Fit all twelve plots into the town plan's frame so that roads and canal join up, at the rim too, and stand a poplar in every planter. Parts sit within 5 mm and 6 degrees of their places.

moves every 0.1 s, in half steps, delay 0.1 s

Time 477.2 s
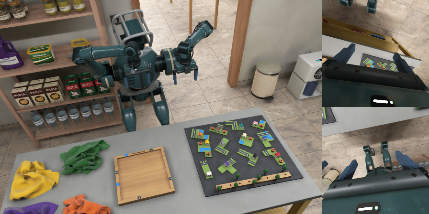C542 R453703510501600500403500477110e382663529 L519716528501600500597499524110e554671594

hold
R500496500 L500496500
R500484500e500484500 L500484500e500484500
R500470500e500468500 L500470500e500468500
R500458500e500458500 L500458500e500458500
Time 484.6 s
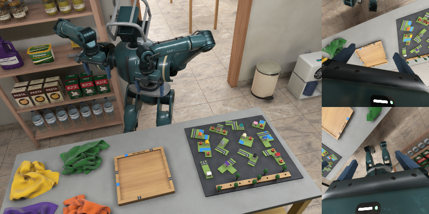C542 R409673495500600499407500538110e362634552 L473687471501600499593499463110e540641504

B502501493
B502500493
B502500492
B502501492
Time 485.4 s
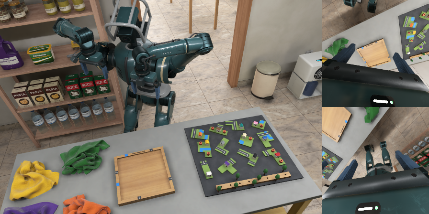C542 R405673496500600499409501542110e361634555 L467687468501600499591499458110e536641498

B502501491
B503501491
B503501491
B502501492
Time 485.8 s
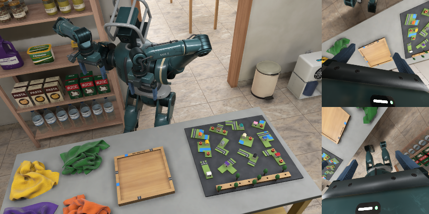C542 R403673496500600499411500545110e360634556 L464687467501600499590499456110e534641494

B502501492
B502501492
B502501492
B502501492
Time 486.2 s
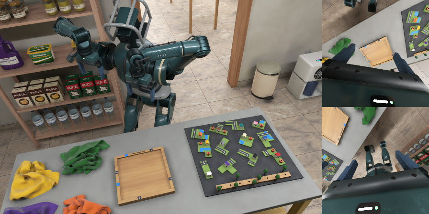C542 R401673496500600499412501547110e360634557 L462687466501600499588499453110e532641491

B502501493
B502501493
B502501494
B502501494
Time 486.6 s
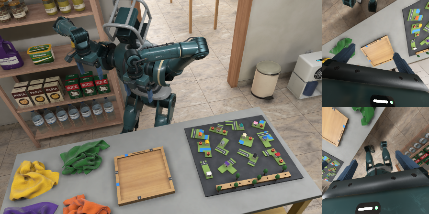C542 R400673496500600499413500549110e360634558 L460687465501600499588499452110e531641489

B501501495
B501501495
B501500496
B501500497
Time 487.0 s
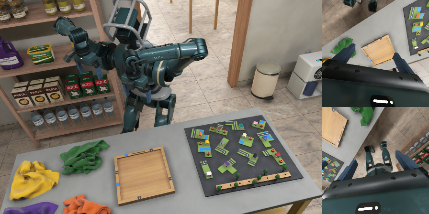C542 R399673496500600499414500550110e360634559 L458687464500600499587499450110e529641487

B501500497
hold
hold
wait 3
L501500496499498502500
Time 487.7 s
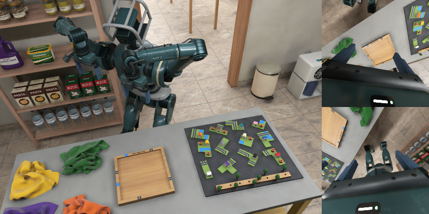C542 R398673497500600499414500551110e359634559 L458687464501600499586499450110e529641486

L503500490496494502500
L506500479495490504500
L510500470491486506500
L514500461487480508500
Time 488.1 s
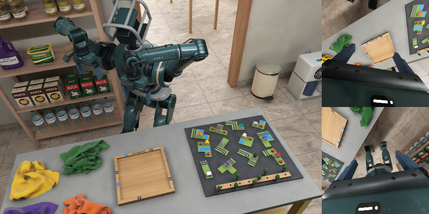C542 R398673496500600499414501551110e359634559 L459687459498600495590500456110e531642487

L517500453486476509500e518502513
L522498444484472511500e521502516
L526496435480468513500e525508513
L534496428478466513500e529512514
